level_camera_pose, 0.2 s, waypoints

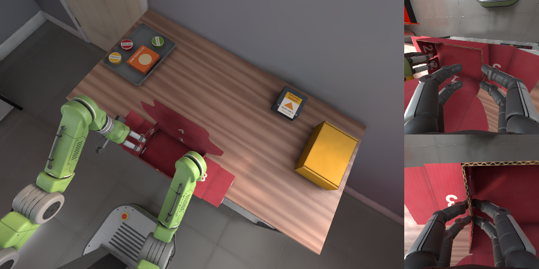R 30 902 135, 7 99 11, -85 0 52, 0, tips 18 -6 146, 18 6 146, -18 7 146, -18 -6 146. L -198 811 226, 41 91 -9, -78 40 48, 34, tips 18 25 146, 18 -25 146, -18 -25 147, -18 25 146. Base. Camera 947, 7 95 31, 100 -7 0
R507725284507599511415500552000t500500500i500500500m500500500r500500500 L450703306541591491422540548034t500500500i500500500m500500500r500500500 B500500500

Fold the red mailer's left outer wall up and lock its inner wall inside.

R507726284507599511414500552000t500527483i500464475m500466477r500535476 L438703313554582483429555543035t500499500m500500499
